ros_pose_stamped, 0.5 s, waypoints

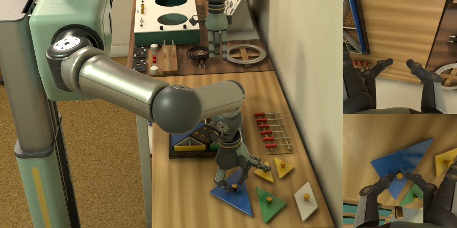R 469 -236 36, 10 7 -99, 86 50 12, 25, tips 0 -22 145, 23 102 129, 0 20 146, -23 102 129. L 475 348 154, -1 -16 -99, 3 99 -16, 29, tips 0 24 145, 23 -103 129, 0 -23 146, -23 -97 134. Camera 306 -1386 1036, 0 84 -55, 100 -3 -4
right_pose: {position: {x: 0.4692, y: -0.2361, z: 0.0359}, orientation: {x: 0.497, y: 0.865, z: 0.055, w: 0.029}}
right_gripper: {position: 0.0248}
right_thumb: {thumb_x: 0.0000, thumb_y: -0.0220, thumb_z: 0.1449}
right_index: {index_x: 0.0230, index_y: 0.1025, index_z: 0.1293}
right_middle: {middle_x: 0.0000, middle_y: 0.0204, middle_z: 0.1465}
right_ring: {ring_x: -0.0230, ring_y: 0.1025, ring_z: 0.1293}
left_pose: {position: {x: 0.4753, y: 0.3480, z: 0.1540}, orientation: {x: -0.017, y: -0.997, z: 0.081, w: 0.002}}
left_gripper: {position: 0.0293}
left_thumb: {thumb_x: 0.0000, thumb_y: 0.0241, thumb_z: 0.1446}
left_index: {index_x: 0.0230, index_y: -0.1027, index_z: 0.1290}
left_middle: {middle_x: 0.0000, middle_y: -0.0229, middle_z: 0.1463}
left_ring: {ring_x: -0.0230, ring_y: -0.0974, ring_z: 0.1337}

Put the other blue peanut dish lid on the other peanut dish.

right_pose: {position: {x: 0.4683, y: -0.2359, z: 0.0302}, orientation: {x: 0.497, y: 0.865, z: 0.057, w: 0.032}}
right_gripper: {position: 0.0000}
right_thumb: {thumb_x: 0.0000, thumb_y: -0.0116, thumb_z: 0.1449}
right_index: {index_x: 0.0230, index_y: 0.1018, index_z: 0.1303}
right_middle: {middle_x: 0.0000, middle_y: 0.0154, middle_z: 0.1457}
right_ring: {ring_x: -0.0230, ring_y: 0.1018, ring_z: 0.1303}
left_pose: {position: {x: 0.4752, y: 0.3479, z: 0.1541}, orientation: {x: -0.017, y: -0.997, z: 0.081, w: 0.002}}
left_gripper: {position: 0.0295}
left_thumb: {thumb_x: 0.0000, thumb_y: 0.0243, thumb_z: 0.1445}
left_index: {index_x: 0.0230, index_y: -0.1022, index_z: 0.1297}
left_middle: {middle_x: 0.0000, middle_y: -0.0225, middle_z: 0.1463}
left_ring: {ring_x: -0.0230, ring_y: -0.1013, ring_z: 0.1297}
